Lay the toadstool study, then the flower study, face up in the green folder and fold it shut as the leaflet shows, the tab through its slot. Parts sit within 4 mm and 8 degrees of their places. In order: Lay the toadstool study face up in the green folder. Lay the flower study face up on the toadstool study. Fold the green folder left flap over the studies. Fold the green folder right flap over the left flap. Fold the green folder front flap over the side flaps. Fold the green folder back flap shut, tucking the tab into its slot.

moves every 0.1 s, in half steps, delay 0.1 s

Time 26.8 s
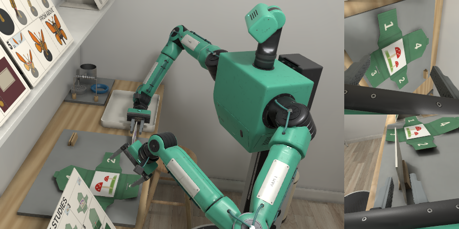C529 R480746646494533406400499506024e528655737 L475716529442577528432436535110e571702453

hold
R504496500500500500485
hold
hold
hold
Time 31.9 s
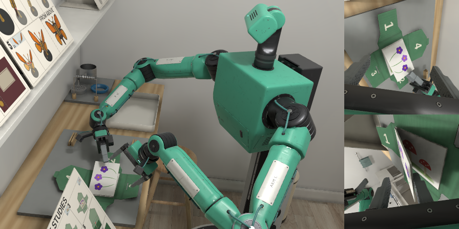C529 R456742574529545415502588547040e487686696 L474716528442577528432436535110e571703453

R503534512526500500500
R502532520518500498500e489484491
R504522542508500499500
R503508560
R506502546
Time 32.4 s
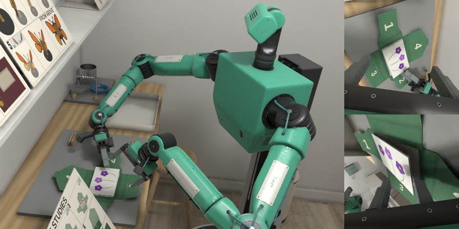C529 R457749581530557423504579561040e485682695 L474716528442577528432436535110e571702453

R504498518
hold
hold
hold
hold
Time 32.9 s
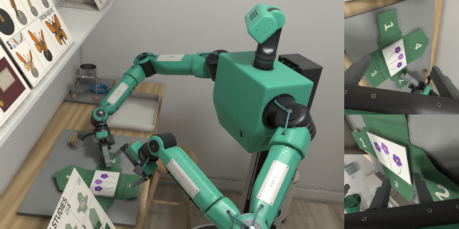C529 R457750585530557423503579561040e487681699 L474716528442577528432436535110e571703453

R504488496503500506476 L489514495502496502493
R503484488505500514468 L475534486503488506482
R504496474510500521500 L460554480503480508500
R503512464513500527492 L451566474503476508490
R503518462511500527500 L451576474505476508500
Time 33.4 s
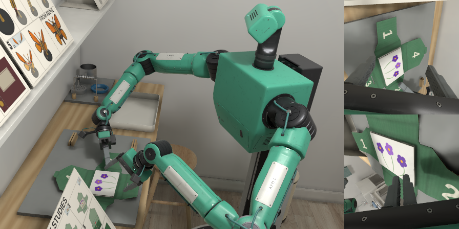C529 R457749581523564427495576565000e486678699 L468724526437574524431433527083e572707456

R501520470508500523500 L455580474503478508495e505538528
R503520484505500514500 L466580477501484506500
R503520494 L478576478500492504500
R502518498 L488564483
R504512498 L495544488
